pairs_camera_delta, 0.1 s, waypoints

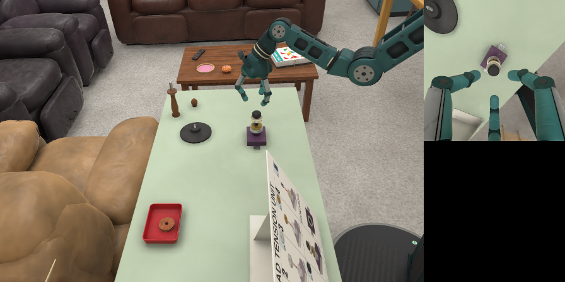R 153 -151 1181, 8 75 65, 100 -6 -6, 57, tips 0 -37 152, 31 18 152, -32 19 153. Base. Camera 844, -7 -76 -65

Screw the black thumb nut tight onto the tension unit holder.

position x=-1 y=-9 z=-8 rotation rx=-0.6 ry=-2.1 rz=-1.4 grip=+1 thumb thumb_x=+0 thumb_y=-1 thumb_z=+0 index index_x=+2 index_y=+1 index_z=+1 middle middle_x=+0 middle_y=+1 middle_z=+0 | base forward=+0 left=+0 turn_left=+0.0
